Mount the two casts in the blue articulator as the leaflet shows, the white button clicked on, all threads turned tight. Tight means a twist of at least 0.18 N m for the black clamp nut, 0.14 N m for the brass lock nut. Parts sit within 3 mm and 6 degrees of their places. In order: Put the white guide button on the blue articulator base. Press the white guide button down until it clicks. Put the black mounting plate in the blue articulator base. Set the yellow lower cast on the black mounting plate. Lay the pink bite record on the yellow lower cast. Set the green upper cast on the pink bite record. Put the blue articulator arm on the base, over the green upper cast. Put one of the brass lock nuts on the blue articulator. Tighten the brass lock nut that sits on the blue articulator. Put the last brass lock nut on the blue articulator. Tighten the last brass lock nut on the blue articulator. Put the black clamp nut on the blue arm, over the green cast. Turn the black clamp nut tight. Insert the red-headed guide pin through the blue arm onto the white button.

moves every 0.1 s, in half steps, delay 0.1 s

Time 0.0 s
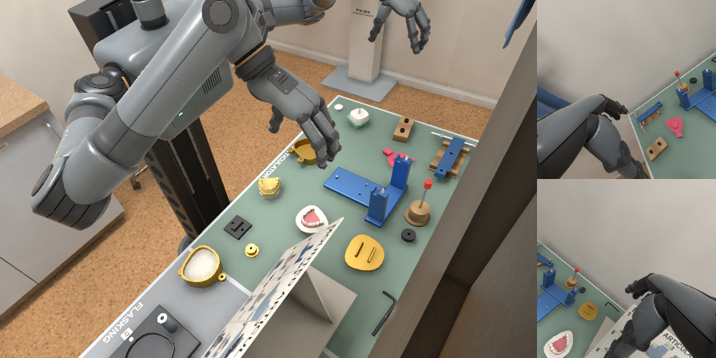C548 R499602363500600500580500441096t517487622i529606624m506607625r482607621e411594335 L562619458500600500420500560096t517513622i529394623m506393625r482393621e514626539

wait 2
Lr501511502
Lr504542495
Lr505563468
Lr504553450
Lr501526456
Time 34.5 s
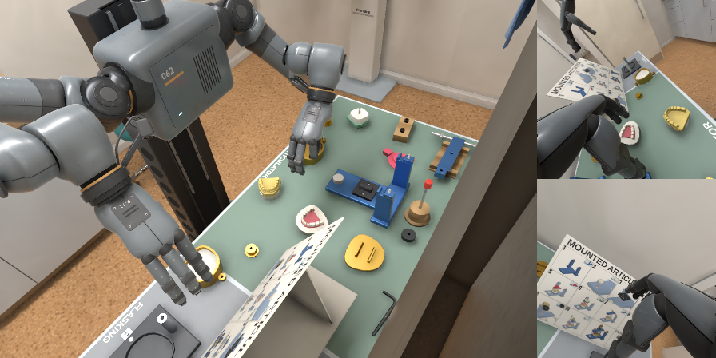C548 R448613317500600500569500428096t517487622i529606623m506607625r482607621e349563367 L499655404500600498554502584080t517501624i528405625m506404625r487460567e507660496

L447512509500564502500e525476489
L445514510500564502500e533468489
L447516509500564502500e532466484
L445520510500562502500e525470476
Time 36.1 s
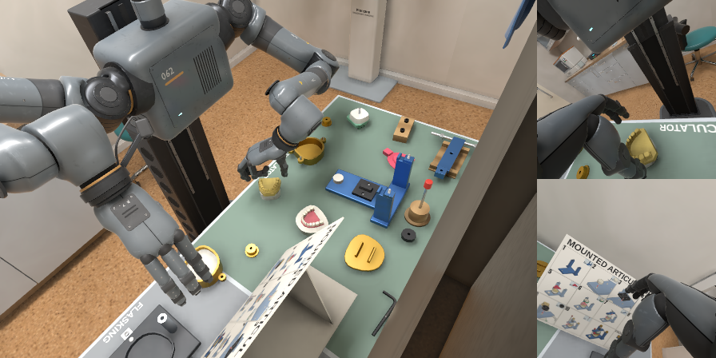C548 R448613317500600500569500428096t517487622i529606623m506607625r482607621e349563367 L473674409496600500600504496080t517501624i528405625m506404625r487460567e517648487

L500544500
L500534500
L500524500
L500512500
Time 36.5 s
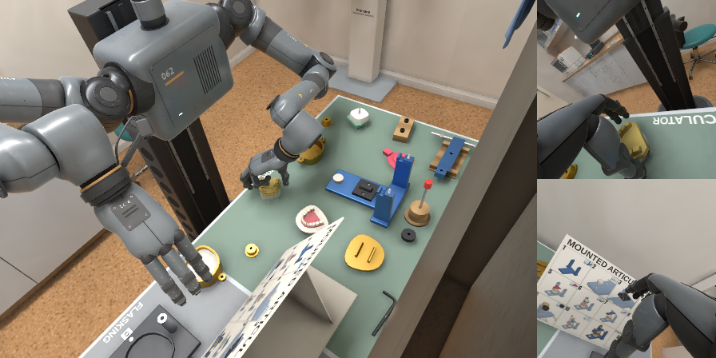C548 R448613317500600500569500428096t517487622i529606623m506607625r482607621e349563367 L473683409496600500600504495080t517501624i528405625m506404625r487460567e516651488

hold
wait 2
L500502500t500494500i500505500m500505500
Lt500489500i499510500m500511500
Lt500488500i499511500m500512500
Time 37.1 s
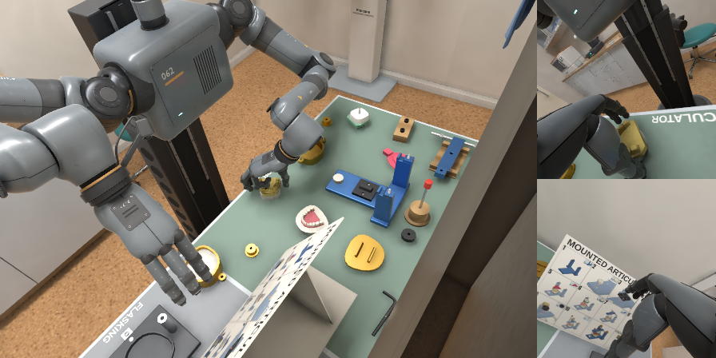C548 R448613317500600500569500428096t517487622i529606623m506607625r482607621e349563367 L473684409497600500600503495078t517500624i528406625m506405625r487460567e515651489

Lt500488500i499511500m500512500
Lt500499500i500498500m500499500
Lt500496500i500499500m500498500r500500499
Lt501491500i500502500m500500499r500500497
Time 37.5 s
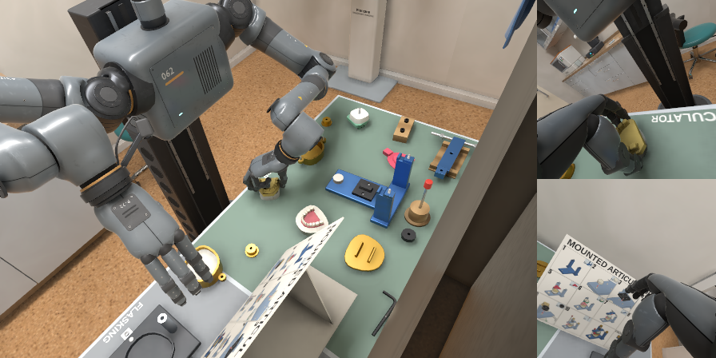C548 R448613317500600500569500428096t517487622i529606623m506607625r482607621e349563367 L473684409496600500600504495058t517491624i527415625m506418625r487460567e515651489

Lt501489500i500505500m500503499
Lt501488499i499509500m500507499r500500497
Lt500488499r500500497
L500496500i499510500r500500497
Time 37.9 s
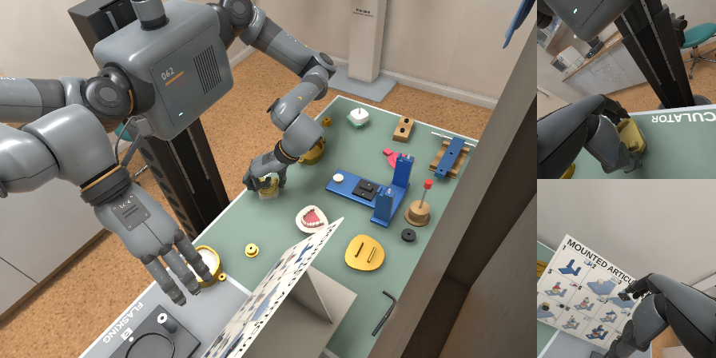C548 R448613317500600500569500428096t517487622i529606623m506607625r482607621e349563367 L473684409496600500600504495056t517488624i527414625m506416624r487460564e515651489

L502478500i499509499r500500497
L510456499r500500497
L538442495
L567438489t502487499r500499498
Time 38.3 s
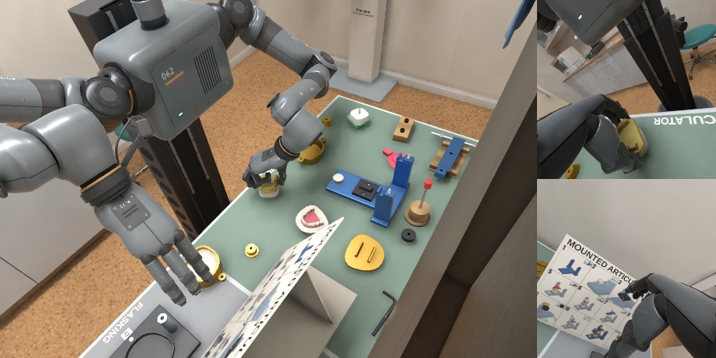C548 R448613317500600500569500428096t517487622i529606623m506607625r482607621e349563367 L474679408497600500600503495056t516489624i527415625m506418624r487460560e516650488

L591446484e528456486
L606458479e537440487
L612468479r500499499e537432487
L608474481500496500500e531436488
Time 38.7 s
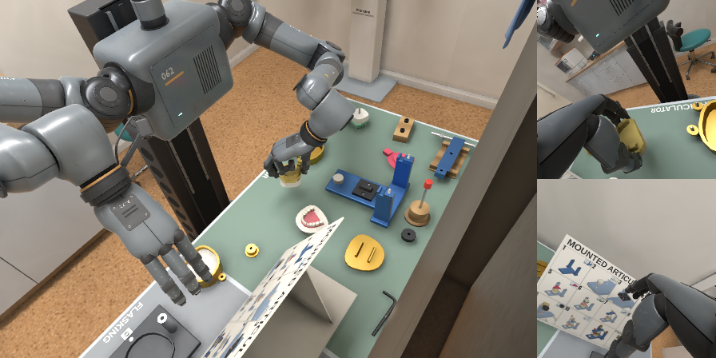C548 R448613317500600500569500428096t517487622i529606623m506607625r482607621e349563367 L493668405496600500600504495056t516489624i527415625m506418624r487459558e523640485

L581482485500474500500e519460509
L549490491500450500500
R498498502 L530496498500436498500
L524496499500432498500
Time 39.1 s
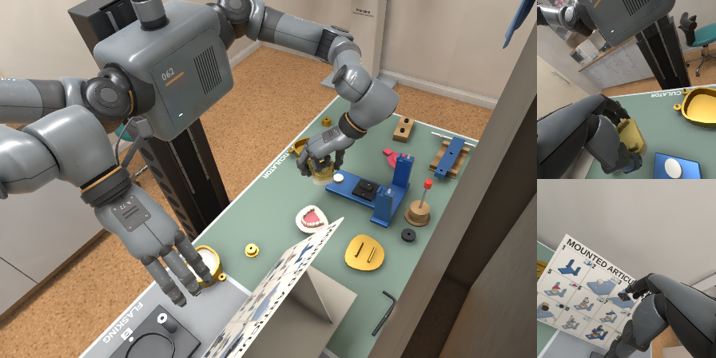C548 R449613316500600500569500428096t517487622i529606623m506607625r482607621e349563367 L511664401496600500599504514056t516489624i527415624m506418624r487458557e527631487

L520496497500432500500
L518496496500430500500
L518498498500430500500
L518498498498432498500
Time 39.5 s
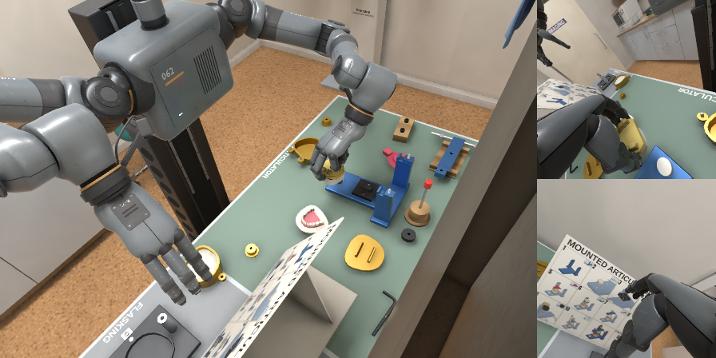C548 R448613317500600500569500428096t517487622i529606623m506607625r482607621e349563367 L516664400497600499578503563056t516489624i527415624m506418624r487458557e527633500

L516498498500432498500
L516496498500430500500
L516498498498430500500
L516498496500430500500
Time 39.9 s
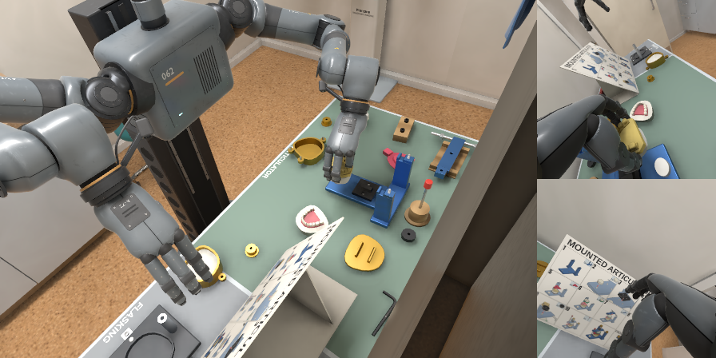C548 R448613317500600500569500428096t517487622i529606623m506607625r482607621e349563367 L520663400499600498536503593056t516489624i527415624m506418624r487458557e525633510

L514498496500428500500
L514498498500428500500
L516498498500430500500
L516498496500432500500
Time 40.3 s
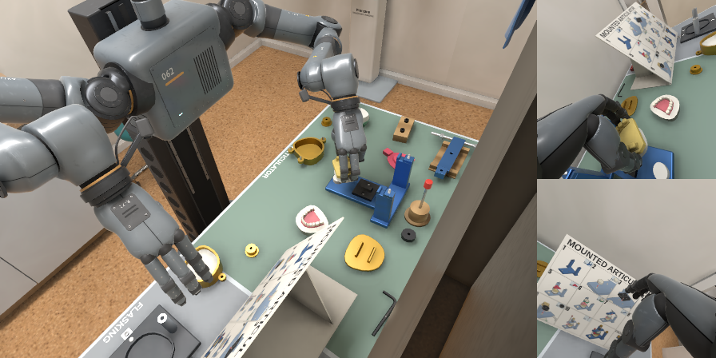C548 R448613317500600500569500428096t517487622i529606623m506607625r482607621e349563367 L524663399500600497482503598056t516489624i527415624m506418624r487458557e523637512

L516500496500430500500
L514500498500430500500
L514500498500430500500
L516500496502430500500
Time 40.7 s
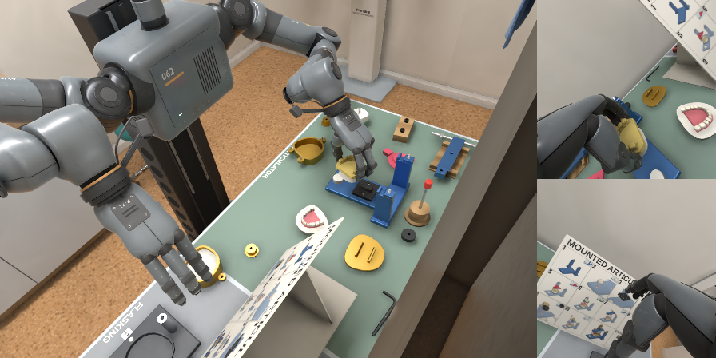C548 R448613317500600500569500428096t517487622i529606623m506607625r482607621e349563367 L527663399501600497435503576056t516489624i527415624m506418624r487458557e521642505

L516502496502430500500
L516502496502430500500
L516502498502430502500
L513502494502432502500e516464439
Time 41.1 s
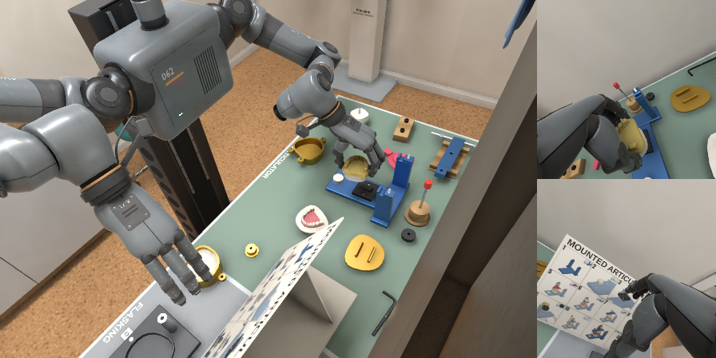C548 R448613317500600500569500428096t517487622i529606623m506607625r482607621e349563367 L531663398502600498405503532056t516489624i527415624m506418624r487458557e519647491

L511504492502434500500e561384455
L516502498502436500500e565350461
L518502502500438500500e539374458
L516502500500444500500e516406455
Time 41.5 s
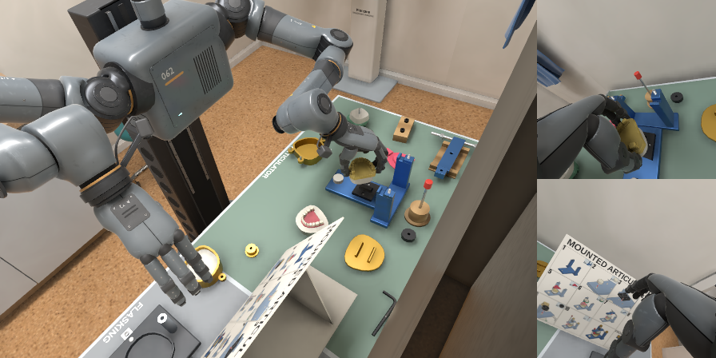C548 R448613316500600500569500428096t517487622i529606623m506607625r482607621e349563367 L534664397502600500402502482056t516489624i527415624m506418624r487458557e528628480

L512504498500450500500e505430461
L510504497500454500500e497452460
L510506499500456502500e493466463
L508510499500460502500e492474469
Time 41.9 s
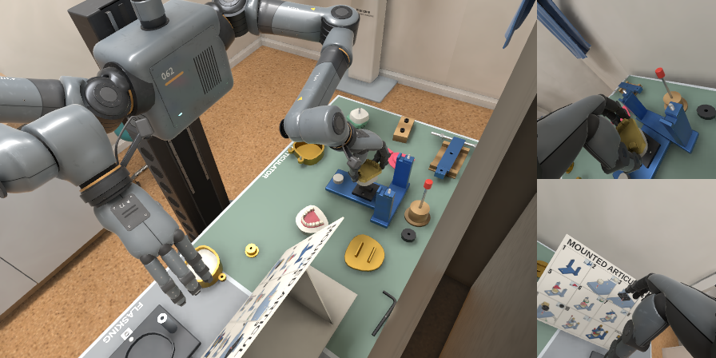C548 R448613316500600500569500428096t517487622i529606623m506607625r482607621e349563367 L537666396503600501416503445056t516489624i527415624m506418624r487458557e529612471

L506512499500462500500e490482469
Re500502500 L504514499500460500500e490484471
L502520500500472500500e493486477
Re500504500 L500524498500486500500e494488485
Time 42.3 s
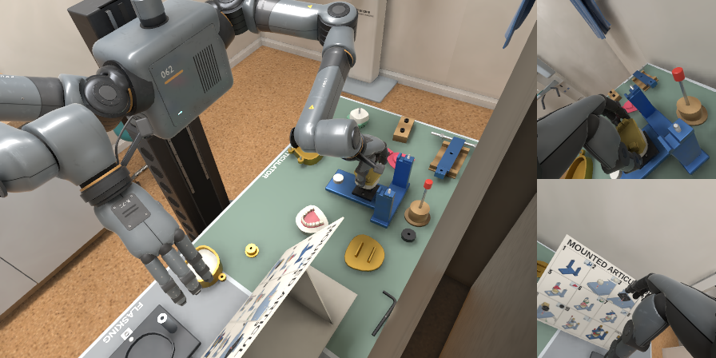C548 R449613317500600500569500428096t517487622i529606623m506607625r482607621e349563367 L539669396502600501438502422056t516489624i527415624m506418624r487458557e527607464

L500518500e496488488
Re500494500 L498512502e497486494
L498508502e499488494
Re500494500 Le497486496
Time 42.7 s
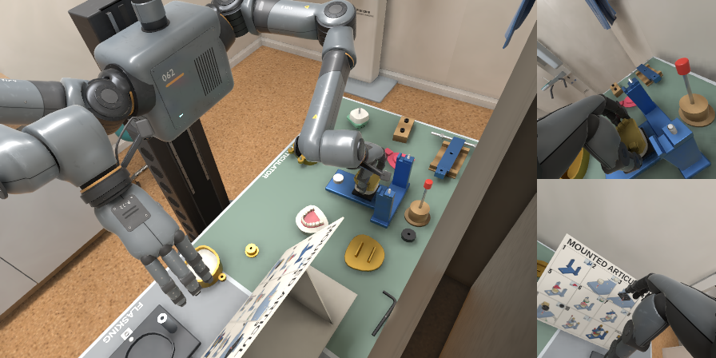C548 R448613317500600500569500428096t517487622i529606623m506607625r482607621e349564367 L539673396502600502443503418056t516489624i527415624m506418624r487458557e526605462

hold
hold
hold
hold
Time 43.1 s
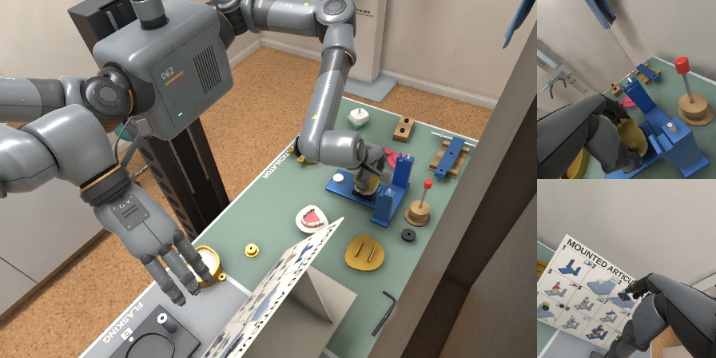C548 R448613316500600500569500428096t517487622i529606623m506607625r482607621e349563367 L539674396502600502443502418056t516489624i527415624m506418624r487458557e526603461

L503504504501498506500e501494496
L505512505503496510500e497494496
L505518505503496506500e497496492
L500520502e496496488
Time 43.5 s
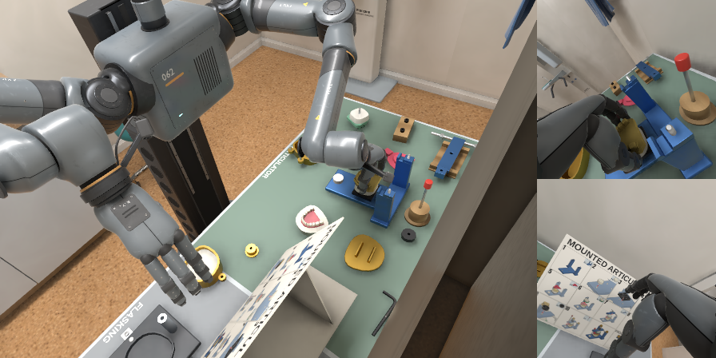C548 R448613317500600500569500428096t517487622i529606623m506607625r482607621e349564367 L539675397498600503444501417056t516489624i527415624m506418624r487458557e526602461

L500514500e497494492
L500506500e497490496
L498502500e497490494
Lt503487498r500499499e497488494
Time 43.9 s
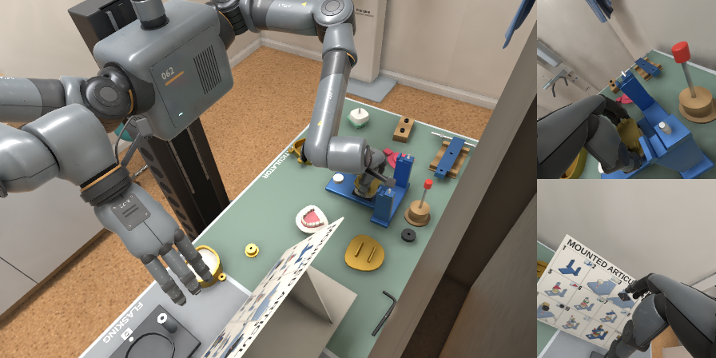C548 R448613317500600500569500428096t517487622i529606623m506607625r482607621e349563367 L539678397498600503445501417056t516489624i527415624m506418624r487458557e525601459

hold
hold
L500500500
hold
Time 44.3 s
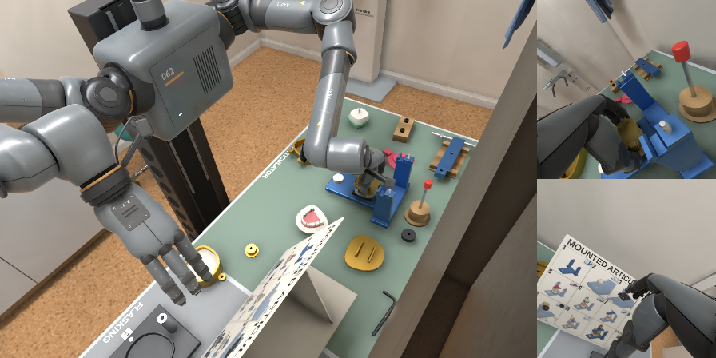C548 R448613317500600500569500428096t517487622i529606623m506607625r482607621e349563367 L539678397498600503445501417055t517488623i527415624m506418624r486457556e525599459

Lt501491499i500507500m500504499
Lt500497500i500502500m500501500e497492494
Re500498500 Lt500501500i500499500m500499500
Lt500501500i500499500m500498500
Lt500502500i500498500m500498500
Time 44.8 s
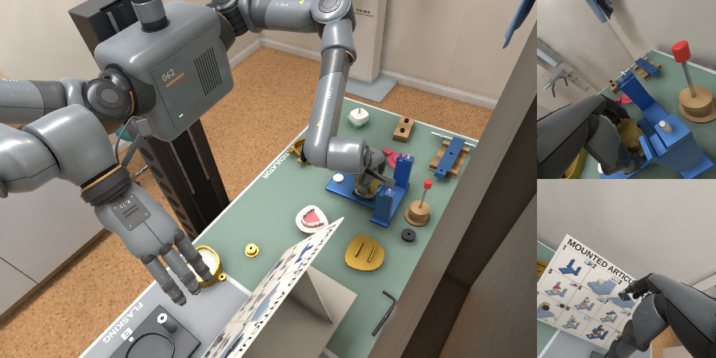C548 R448613317500600500569500428096t517487622i529606623m506607625r482607621e349564367 L539678397498600503445501417057t517490623i527414624m506417624r486457556e524598458

L500500500t500502500i500498500m500498500
Lt500507500i501494500m500495500r500501502
Lt500508500i501493500m500493500r500501505
Li500496500r500503507
